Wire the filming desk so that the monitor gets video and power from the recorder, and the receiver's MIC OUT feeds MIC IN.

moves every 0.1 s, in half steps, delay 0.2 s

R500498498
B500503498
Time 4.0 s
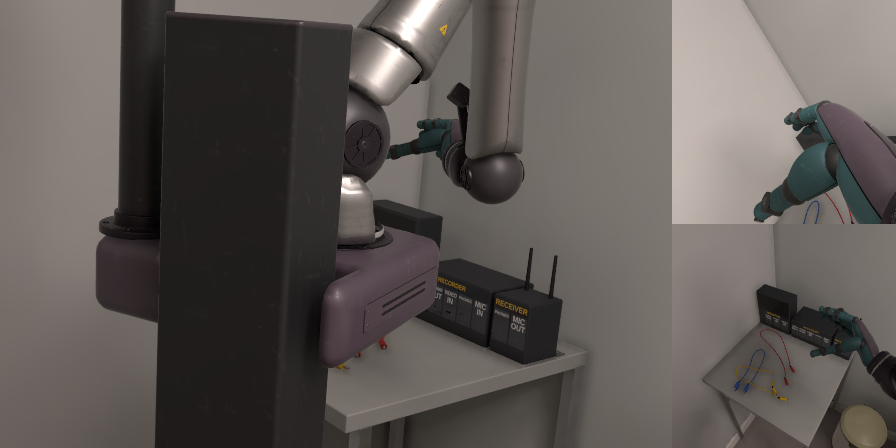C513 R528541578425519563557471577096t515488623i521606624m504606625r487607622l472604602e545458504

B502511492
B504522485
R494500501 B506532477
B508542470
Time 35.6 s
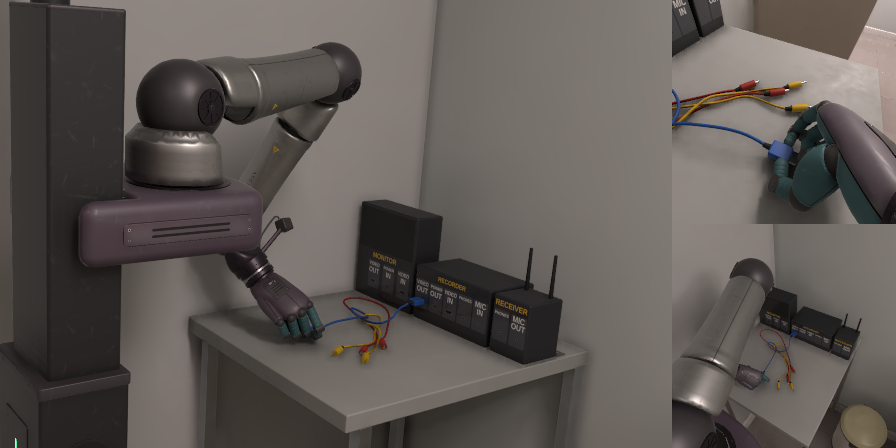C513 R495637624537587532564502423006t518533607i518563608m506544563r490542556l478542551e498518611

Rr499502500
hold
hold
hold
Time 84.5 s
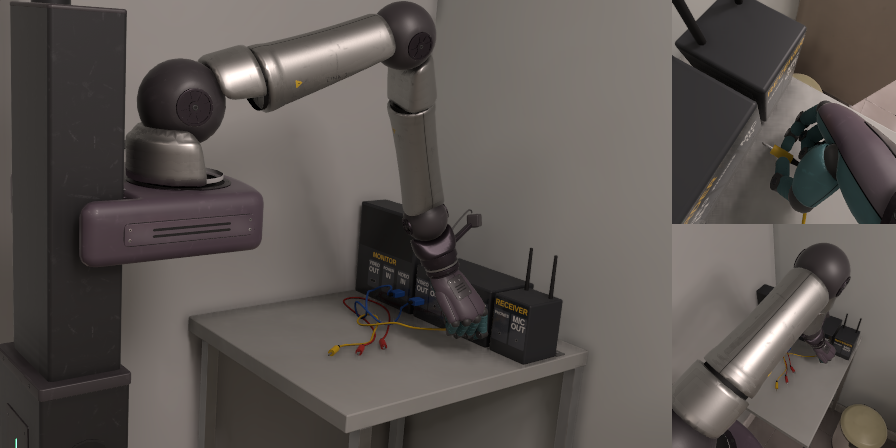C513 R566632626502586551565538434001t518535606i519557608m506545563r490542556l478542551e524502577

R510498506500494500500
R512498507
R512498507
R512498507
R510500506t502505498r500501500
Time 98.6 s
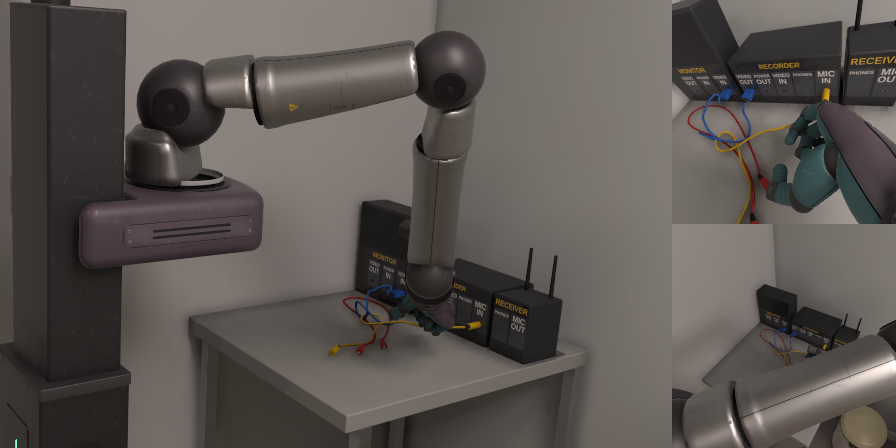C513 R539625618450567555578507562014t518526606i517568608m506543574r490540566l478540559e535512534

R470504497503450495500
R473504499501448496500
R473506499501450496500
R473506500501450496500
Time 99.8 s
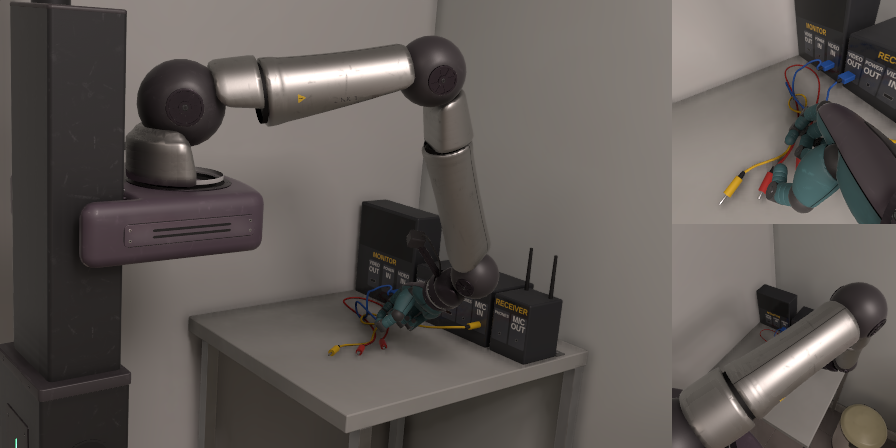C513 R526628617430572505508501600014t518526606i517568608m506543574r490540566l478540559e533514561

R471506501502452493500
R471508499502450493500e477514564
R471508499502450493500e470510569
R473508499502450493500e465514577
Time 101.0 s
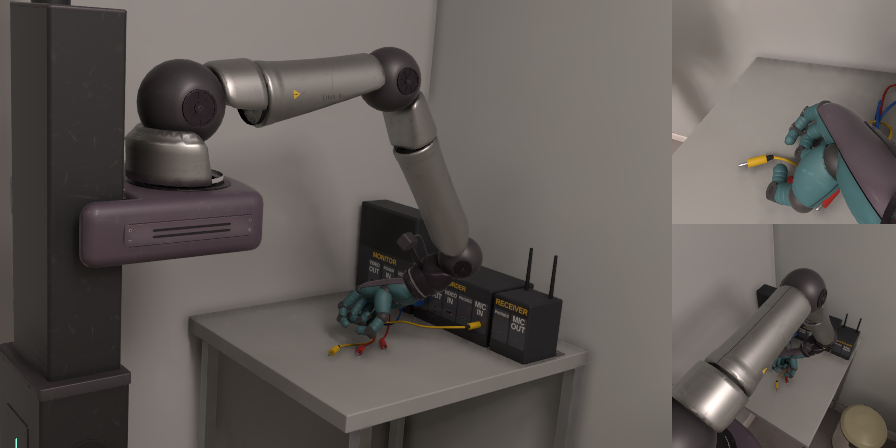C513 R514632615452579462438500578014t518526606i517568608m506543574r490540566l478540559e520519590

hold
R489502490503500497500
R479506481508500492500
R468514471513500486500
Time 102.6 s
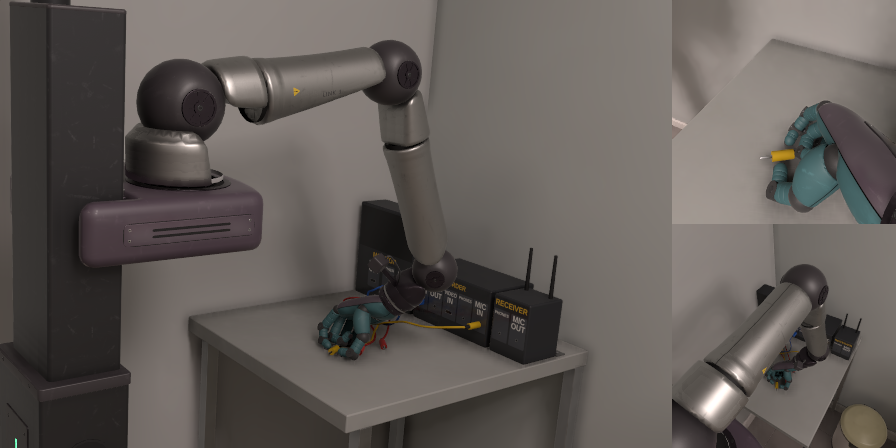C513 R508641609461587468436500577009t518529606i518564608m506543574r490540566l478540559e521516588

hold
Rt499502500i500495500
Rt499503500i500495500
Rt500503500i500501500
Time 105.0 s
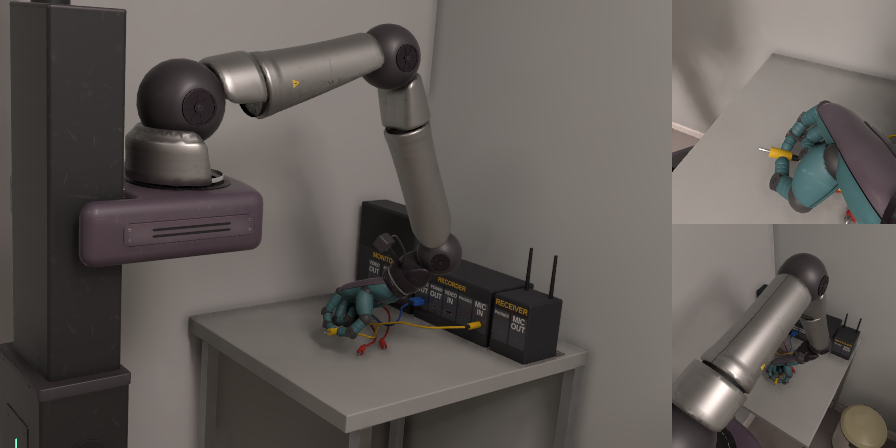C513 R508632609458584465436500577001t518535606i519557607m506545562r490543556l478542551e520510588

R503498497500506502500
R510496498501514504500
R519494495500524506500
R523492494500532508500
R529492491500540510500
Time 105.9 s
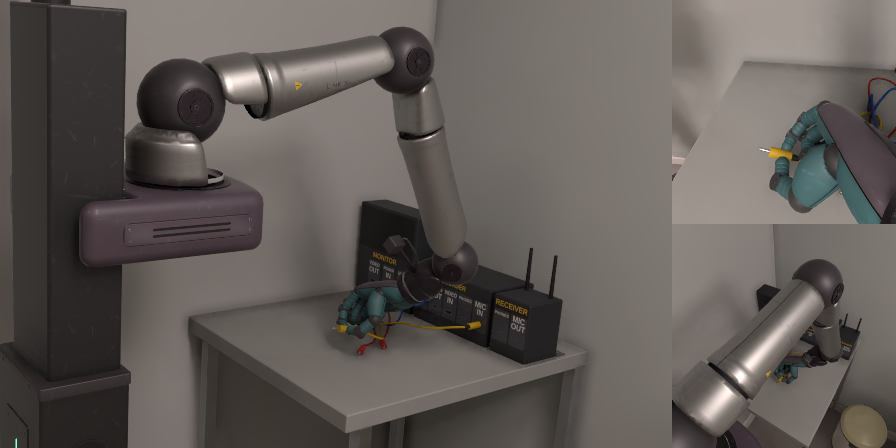C513 R513630609443580480462496592001t518535606i519557607m506545562r490543556l478542551e526511579

R535490491505548511500
R535490491505548511500
R535490491505550511500
R533490492505548511500
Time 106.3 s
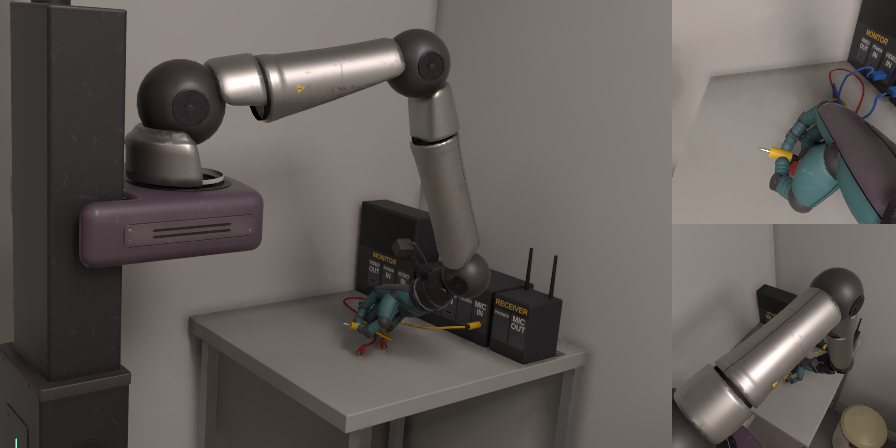C513 R519629608435576498489493599001t518535606i519557607m506545562r490543556l478542551e530512569

R533490490507548511500
R533490492507548511500
R533490492508550508500
R533492492506550507500e513500435
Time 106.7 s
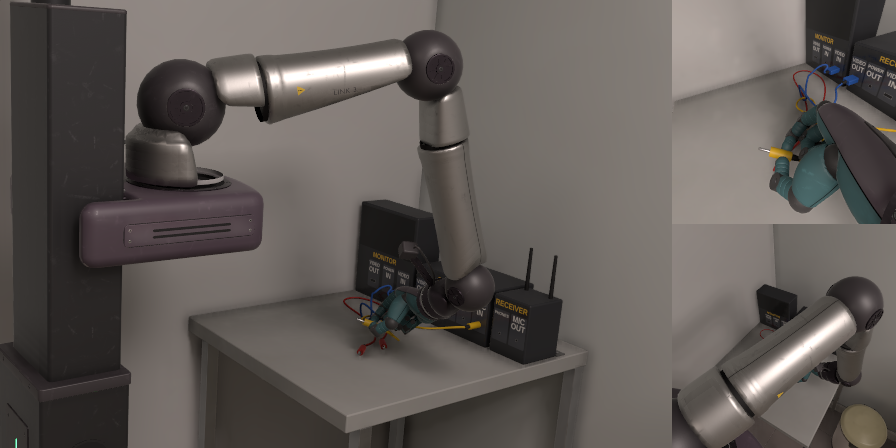C513 R524627608432572516513490599001t518535606i519557607m506545562r490543556l478542551e532512562

R533492492505550505500e510498434
R533492492505550505500
R531492492503550505500
R531492492503550503500
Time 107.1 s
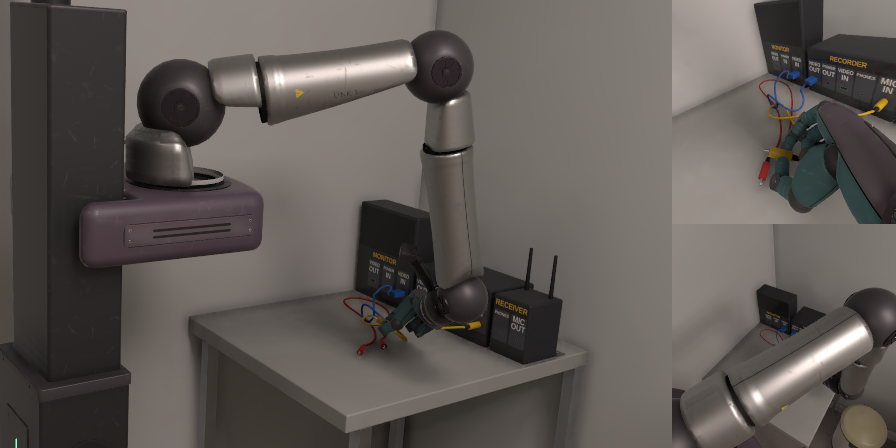C513 R530626608438568540544488589001t518535606i519557607m506545562r490543556l478542551e535512549

R531494492501550504500
R531496492500550502500
R531496492499550502500
R531496492497550503500
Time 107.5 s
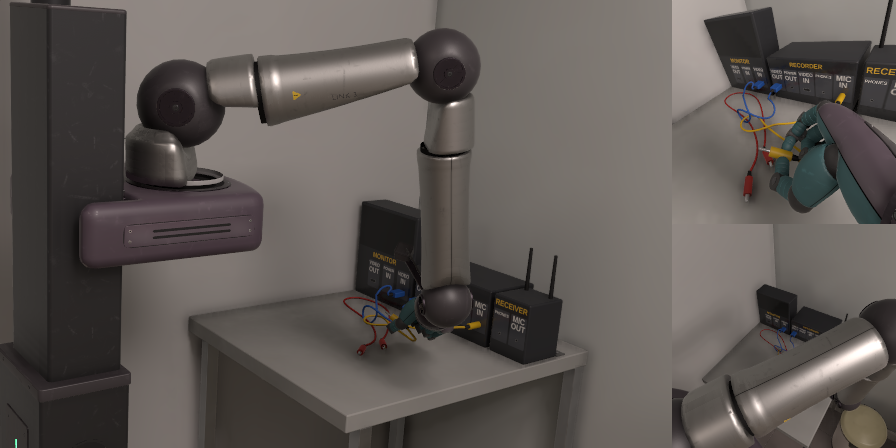C513 R536625607449566555565488575001t518535606i519557607m506545562r490543556l478542551e535511543

R531496492495550503500
R530498495495550503500
R530498495493550504500
R530500495493548504500t500506498i501494498
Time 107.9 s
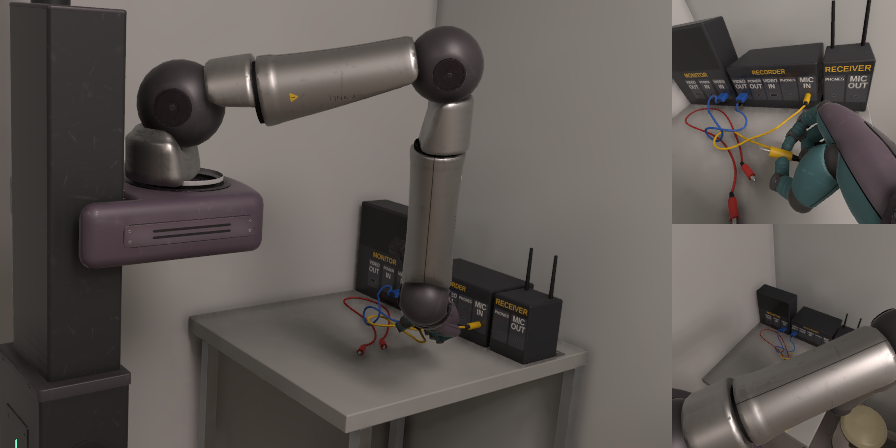C513 R542624607467567567585491551001t518535606i519557607m506545562r490543556l478542551e535510535

R529500493491548506500
R529500493491548506500
R529500493490548509500
R530502495488548509500
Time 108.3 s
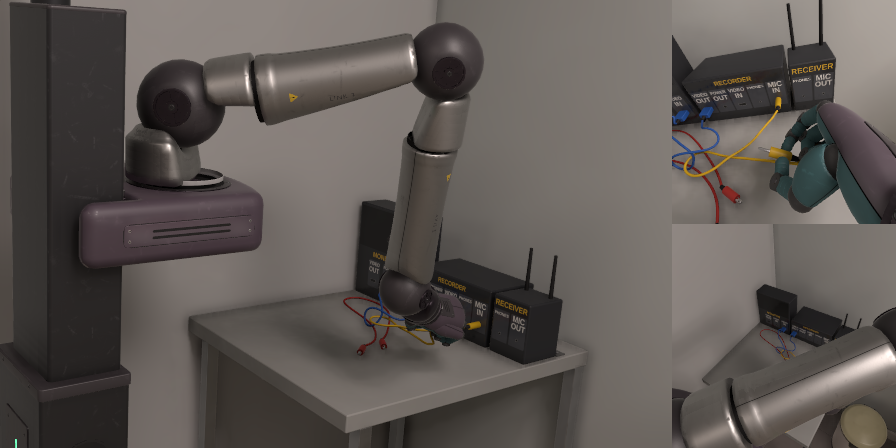C513 R547624606482568570595495530001t518535606i519556608m506545562r490543556l478542551e535509535

R530502495488548511500
R530502495488548511500
R530502495489548513500i501494496
R530504495489548515500
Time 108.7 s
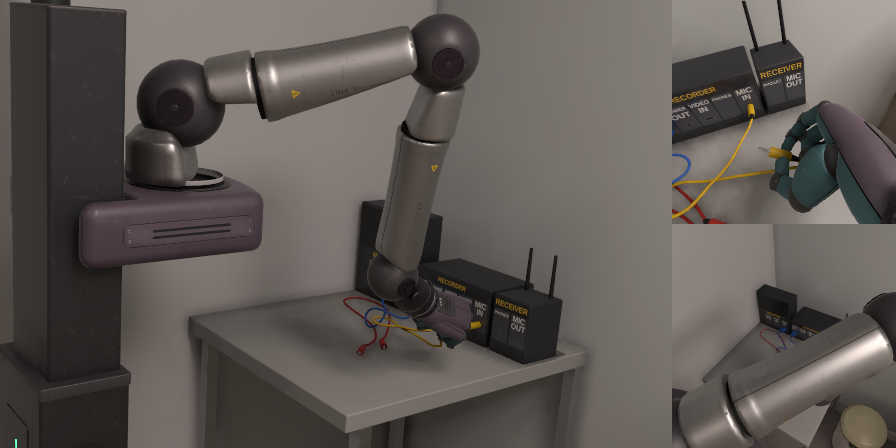C513 R553625605496572569600502503001t518535606i518556608m506545562r490543556l478542551e534506541

R528504495490546517500
R528504495490546519500t500507497
R530504495490546519500
R532504496491546521500t500508496i501493496
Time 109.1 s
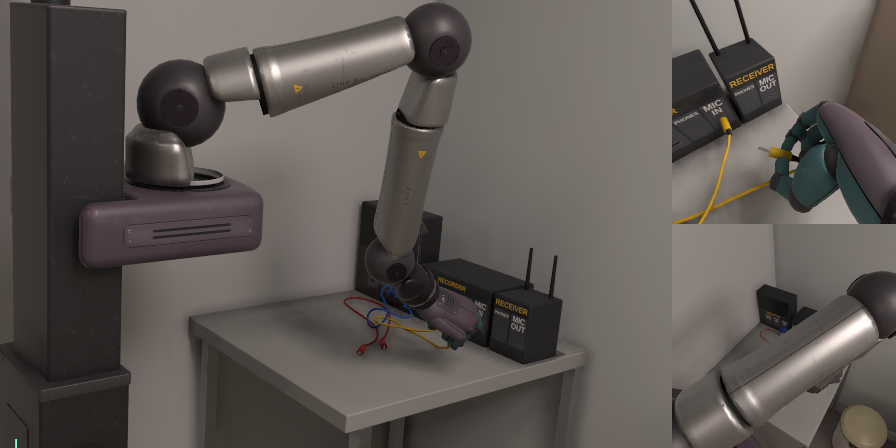C513 R559626605508576564597510477001t518535606i519556608m506545562r490543556l478542551e533503549

R530506497491546523500t500507497i501494497
R531506499493544522500t500508496i501493496
R531506499495544522500t501509495i502491495
R533506498498544523500t501508496i502492496
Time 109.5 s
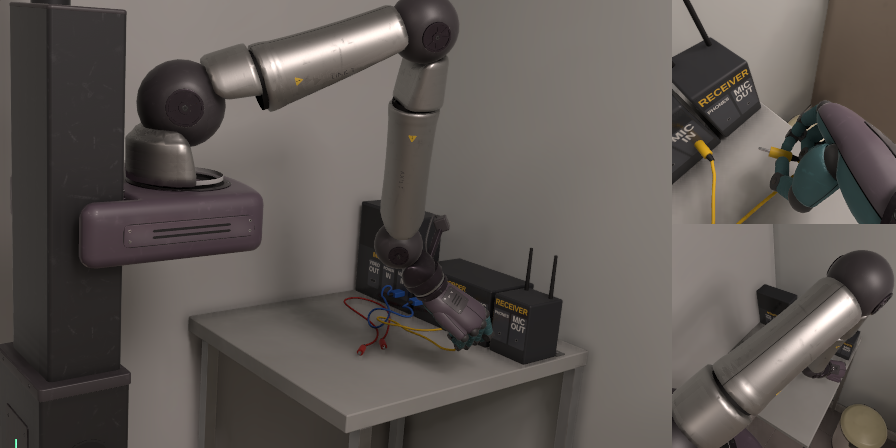C513 R565627604514581556584520449001t518535606i519556608m506545562r490543556l478542551e528498562

R534506498499546523500t501509495i502491495
R537506499499544523500t500508496i501493496e471496565
R538506503501544522500t500509495i501492495e480504550
R539508509501538522500t500508496i501493496
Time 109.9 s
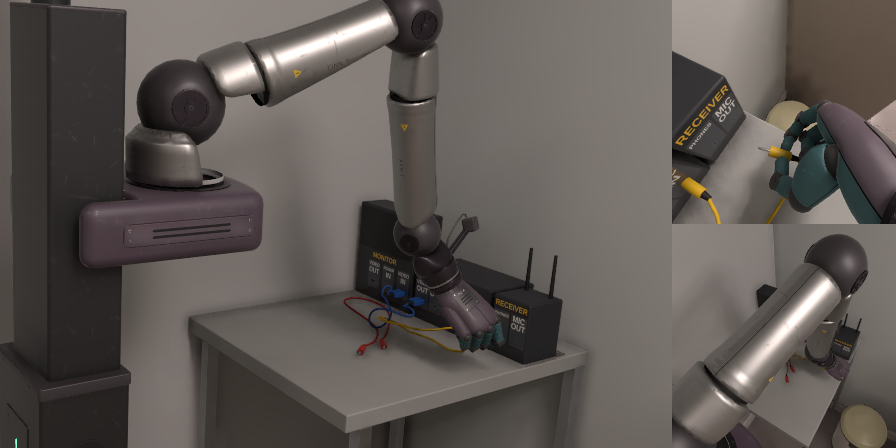C513 R570629603517584552568528432001t519535606i520556608m506545562r490543556l478542551e525496570

R536510514503530520500t500507497i500494497
R532514519500518518500t500506497i500495497
R525514518497508513500
R517510512498502509500
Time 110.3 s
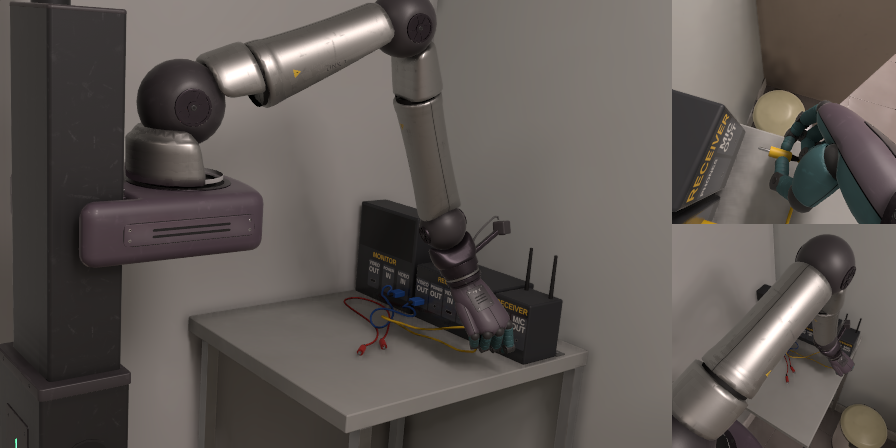C513 R577630605518585549549535421001t518535606i519556608m506545562r490543556l478542551e523498575

R508504506
hold
hold
hold
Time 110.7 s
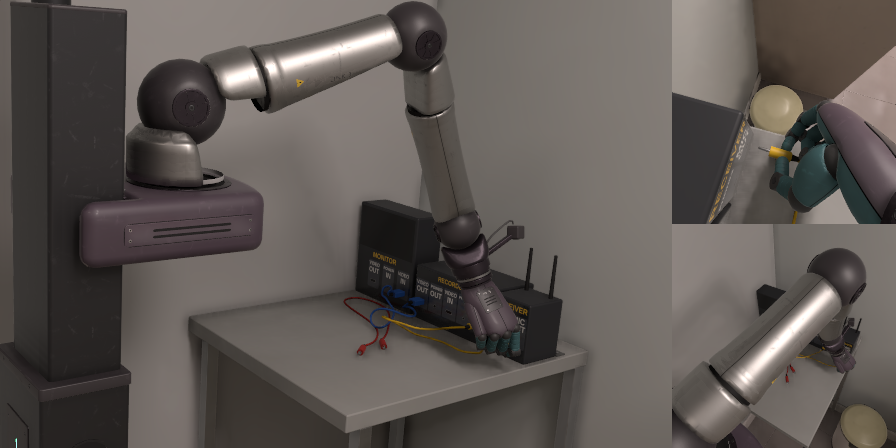C513 R579632607514587548546537419001t518535606i519556608m506545562r490543556l478542551e527502571

R505500503497496503500
R512500507495492505500
R515500509
R512500507499496504500
R510498506
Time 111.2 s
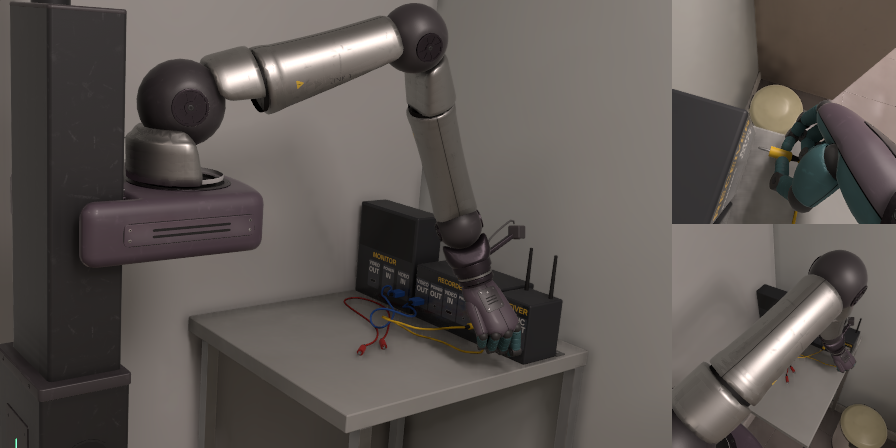C513 R580632608511588547547537420001t518535606i519556608m506545562r490543556l478542551e528504569

R510498506
R510496506
R508498506
R505498503
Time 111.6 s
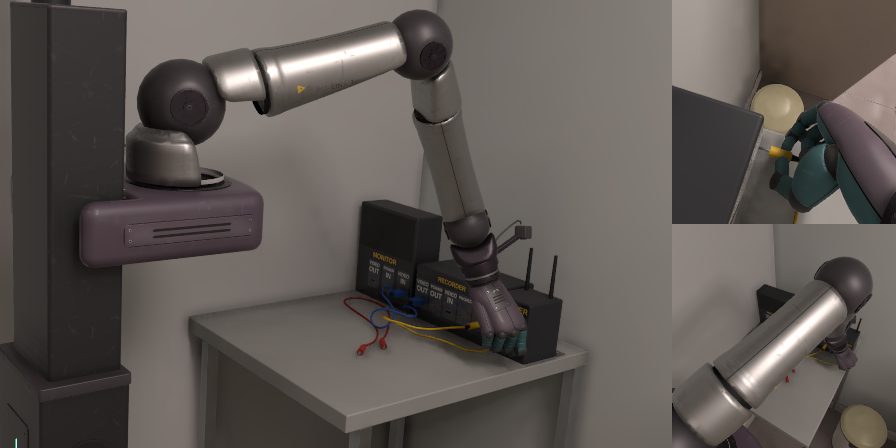C513 R582632609510588547548537420001t518535606i519556608m506545562r490543556l478542551e529505568

Rt501507497i501494497
R502498501t501508496i501492496
Rt501509495
Rt501511495i502490495
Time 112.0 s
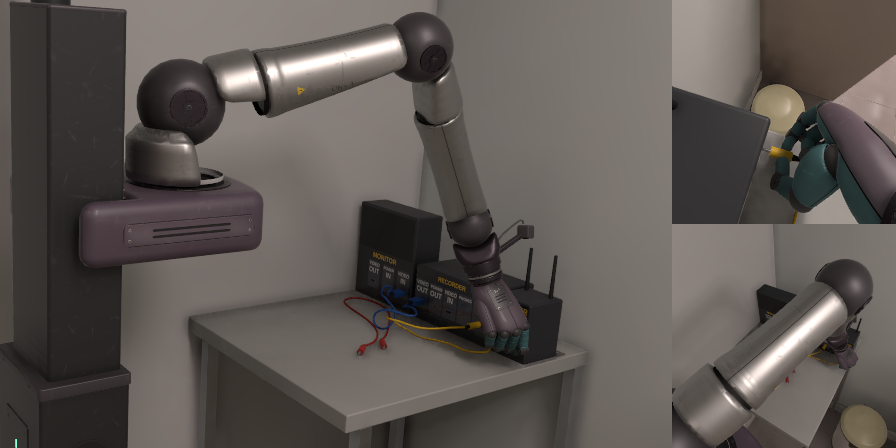C513 R583632610510588547548537420001t518535606i519556607m506545562r490543556l478542551e529506567

Rt502512494i502489494
R502498501t503518489i504483489m500500501
R505498505t504523485i505480485
R508498506i505479485
R510498506t504524484
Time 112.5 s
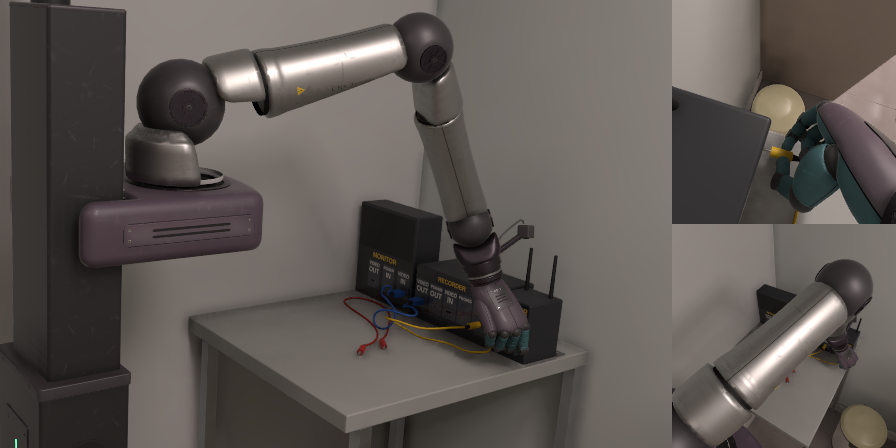C513 R583632610510588547548537420000t518535606i519556607m506545563r490543556l478542551e529506568

R512498505
R514496507m500500499
R515494509
R517494510
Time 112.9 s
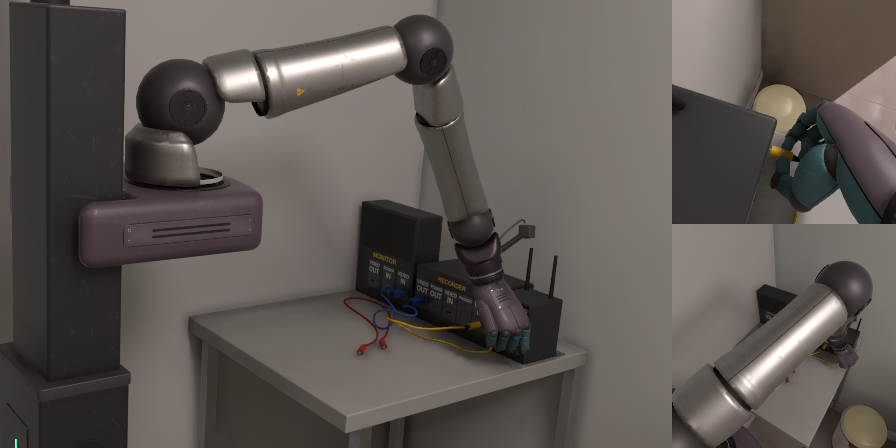C513 R584632611509588547548537420000t518536606i519556608m506545563r490543556l478542551e530507567

R517494510
R517492510
R517490512
Rt504523485i505478484
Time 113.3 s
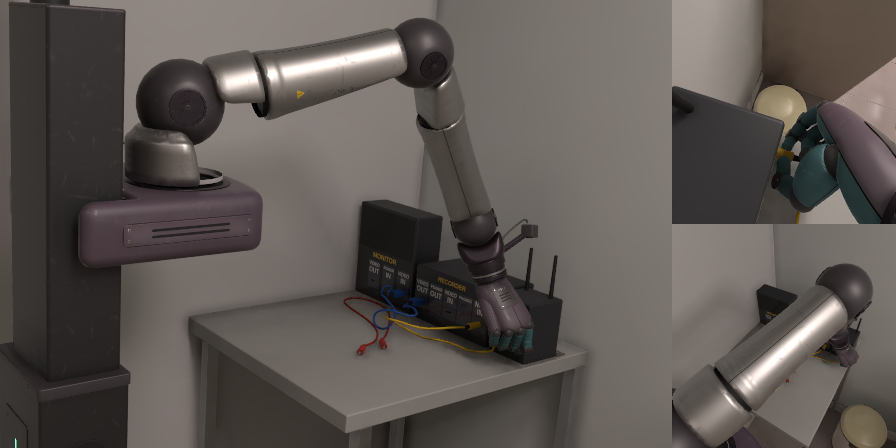C513 R585632612509588546547537420000t517536606i519556608m506545562r490543556l478542551e530508567

R512492507
R505496503
R500498498
R495500495
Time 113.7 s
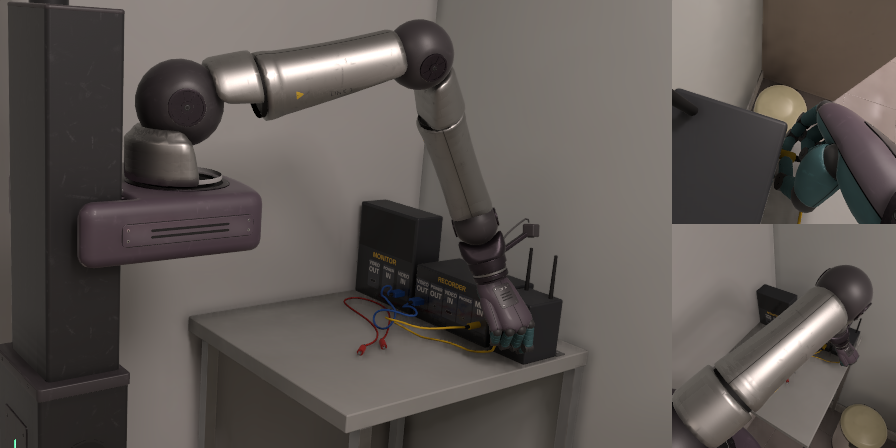C513 R586632612509588546547537420000t514537606i518556608m506545562r490543556l478542551e530508567

R492500494
hold
Rt505521486i505479485
Rt504517489i504483488r500500499l500501499
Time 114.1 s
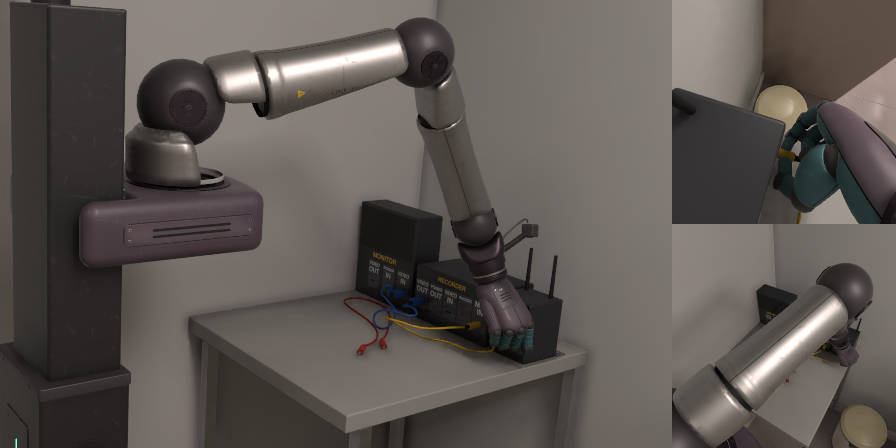C513 R585632612510588547548537420000t516536606i519556608m506545562r490543556l478542551e530508567

Rt503515491i503485490
Rt503518489i504483488
Rt502515491i503486491
R500498498t501505497i501495497
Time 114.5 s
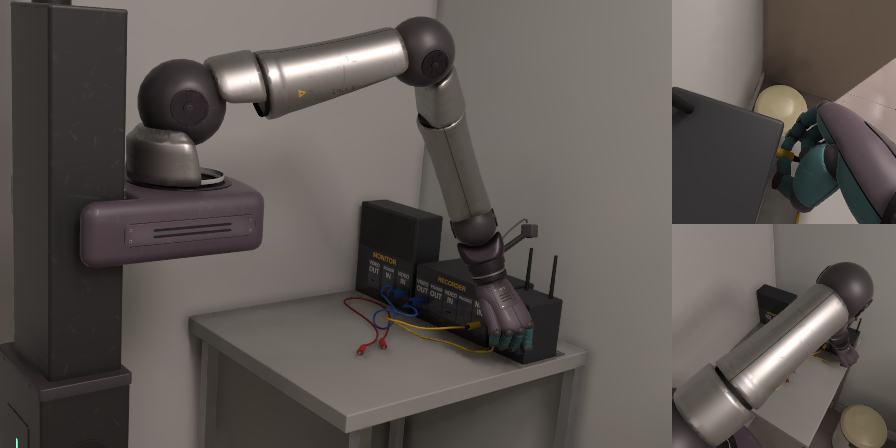C513 R585632612510588547548537420000t517536606i519556608m506545562r490543555l478543550e530507567

R500500500t500499500i500501500
Rt500497500i499503500
R500500500t500495500i499505500
Rt501493501i499508499m500499505r500497503l500499501
R500496498t501496500m500498507r500498506l500498503
R493482489501502498500t501500500i500503500m500499508r500499505l501498505
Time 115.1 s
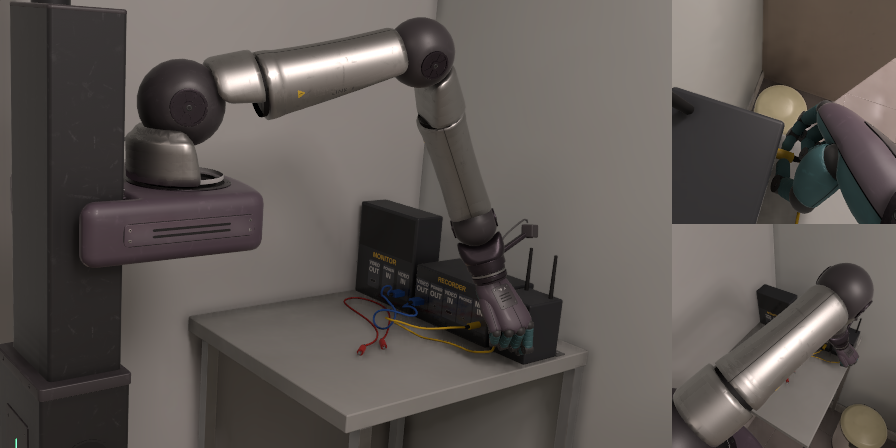C513 R585632612510588547548537420006t516531606i518560608m506545562r490543555l478542550e530508567

R485466479502504493500t500497499i500504500m500500506r500499506l501497505
R473458474505510486500t500497500m500500504l501499505e470440528
R458462473506518482500m500500503r500500504l501500504
R449472484505528478500r500500502
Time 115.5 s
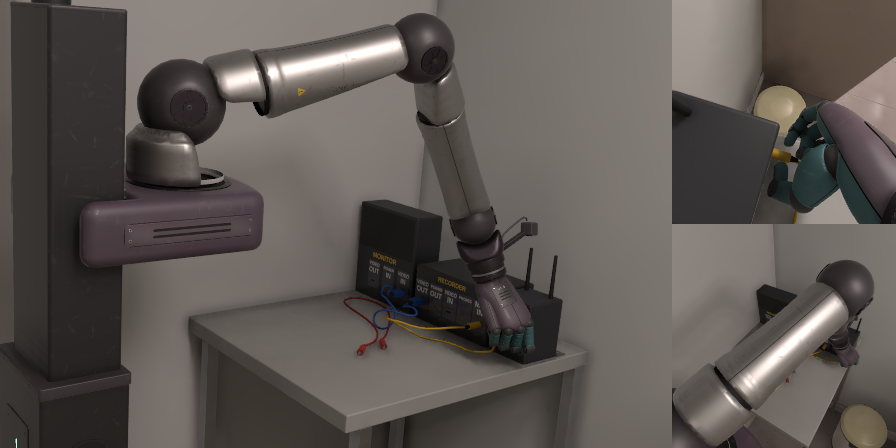C513 R585630611511588547547537420011t517528606i518566608m506543571r490541561l478540555e529505567

R444482497501536477500r500500502
R443488510498540476500
R442492516496542476500
R443496518494544477500
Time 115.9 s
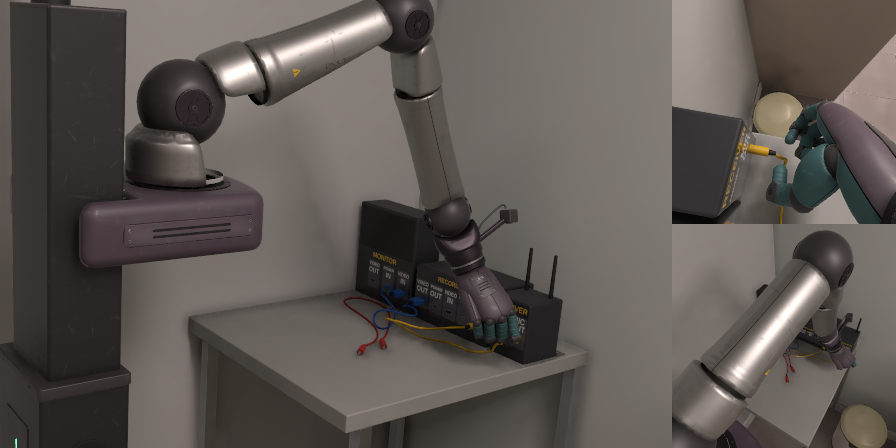C513 R577625608529584546539533414015t517526606i518568608m506543574r490540566l479540559e519495581

R441498521493544479500
R442500523491546480500
R440500525491544482500
R438500526489544482500
